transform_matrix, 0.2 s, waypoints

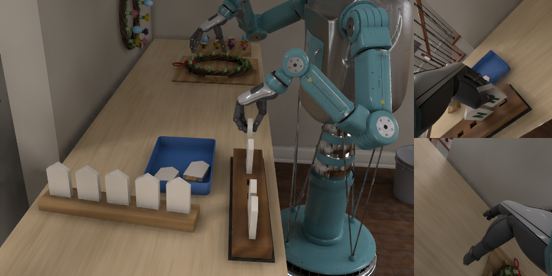R 479 -197 203, 0 0 -100, 100 0 0, 96, tips 15 -12 123, 21 106 124, 4 106 125. L 403 347 133, 0 0 -100, -99 13 0, 7, tips 15 -34 124, 26 -55 126, 7 -56 125. Base. Camera 611 1462 658, -7 -89 -45, -100 7 2
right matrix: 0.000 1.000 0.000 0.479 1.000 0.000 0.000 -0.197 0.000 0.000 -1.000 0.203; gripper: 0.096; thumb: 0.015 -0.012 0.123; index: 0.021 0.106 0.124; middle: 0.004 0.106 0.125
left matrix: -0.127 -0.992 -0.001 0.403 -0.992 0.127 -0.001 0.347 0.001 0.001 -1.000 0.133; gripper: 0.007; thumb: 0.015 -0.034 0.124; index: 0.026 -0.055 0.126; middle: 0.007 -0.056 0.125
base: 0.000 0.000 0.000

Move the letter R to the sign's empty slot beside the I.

right matrix: -0.001 1.000 0.000 0.479 1.000 0.001 0.000 -0.197 0.000 0.000 -1.000 0.203
left matrix: -0.126 -0.992 -0.002 0.403 -0.992 0.126 -0.001 0.348 0.002 0.001 -1.000 0.165; gripper: 0.000; thumb: 0.021 -0.076 0.100; index: 0.018 -0.033 0.115; middle: 0.005 -0.038 0.114
